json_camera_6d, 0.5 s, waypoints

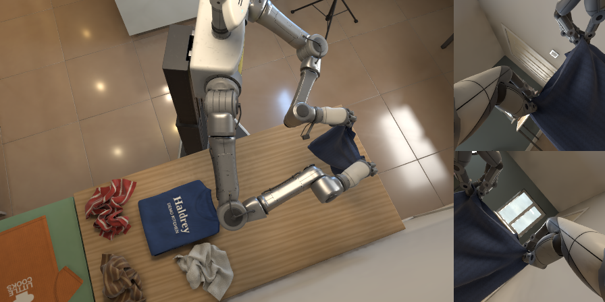R 542 71 1288, 68 8 73, 58 -68 -46, 0, tips 17 40 135, 27 53 135, 7 54 136, -11 51 131. L 494 -114 1353, 67 8 73, -74 5 67, 2, tips 16 -38 135, 27 -55 136, 6 -58 137, -11 -52 132. Base. Camera 2459, 0 -33 -94
{"right": {"position": [0.542, 0.071, 1.288], "rotation": [-0.458, -0.733, 0.503, 0.576, -0.676, -0.460], "gripper": 0.000, "thumb": [0.017, 0.040, 0.135], "index": [0.027, 0.053, 0.135], "middle": [0.007, 0.054, 0.136], "ring": [-0.011, 0.051, 0.131]}, "left": {"position": [0.494, -0.114, 1.353], "rotation": [-0.023, 0.995, -0.094, -0.739, 0.047, 0.672], "gripper": 0.002, "thumb": [0.016, -0.038, 0.135], "index": [0.027, -0.055, 0.136], "middle": [0.006, -0.058, 0.137], "ring": [-0.011, -0.052, 0.132]}, "base": [0.000, 0.000, 0.000]}

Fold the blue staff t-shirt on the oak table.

{"right": {"position": [0.542, 0.071, 1.288], "rotation": [-0.464, -0.730, 0.501, 0.583, -0.678, -0.447], "gripper": 0.000, "thumb": [0.019, 0.063, 0.126], "index": [0.021, 0.040, 0.130], "middle": [0.006, 0.046, 0.132], "ring": [-0.011, 0.051, 0.131]}, "left": {"position": [0.494, -0.114, 1.353], "rotation": [-0.019, 0.995, -0.096, -0.747, 0.050, 0.663], "gripper": 0.000, "thumb": [0.019, -0.062, 0.126], "index": [0.022, -0.040, 0.130], "middle": [0.005, -0.047, 0.132], "ring": [-0.011, -0.051, 0.131]}, "base": [0.000, 0.003, -0.025]}
